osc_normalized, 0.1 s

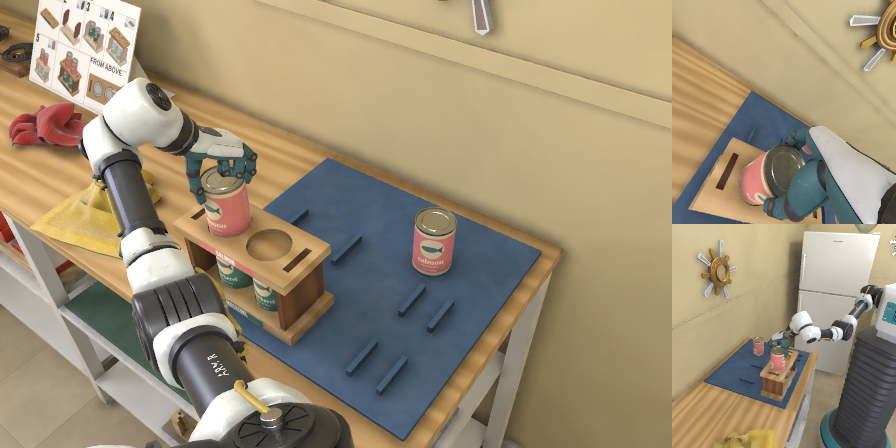R 647 -241 247, -2 -1 -100, 37 -93 0, 68, tips 15 6 125, 24 89 126, 6 89 125, -10 43 56, -22 42 51. Base. Camera -184 -160 894, 70 -23 -68, -34 -94 -3

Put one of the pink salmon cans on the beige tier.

[-0.004, -0.002, 0.005, 0.000, 0.000, 0.000, -0.45, -0.003, -0.103, 0.003, 0.007, 0.060, 0.000, -0.001, 0.057, 0.003, 0.000, 0.000, 0.000, 0.000, 0.000, 0.000, 0.000, 0.000, 0.000]
